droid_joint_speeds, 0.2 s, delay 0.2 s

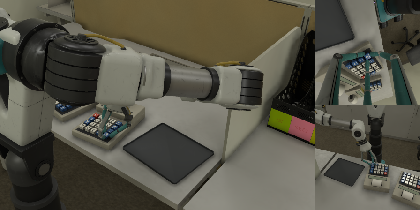R joints 73 33 -109 131 57 -60 -23, 346 68 48, -5 34 -94, -60 74 30, 20, tips 0 -17 199, 13 8 199, -15 8 199. Torso joints 378. Camera -344 -670 821, 67 50 -55, 61 -79 1

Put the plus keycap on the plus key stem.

[-0.01, 0.08, 0.02, 0.03, 0.03, 0.09, -0.07, 0.97, 0.000, 0.000, 0.000, 0.000, 0.000, 0.000, 0.000, 0.000, 0.000, 0.000]
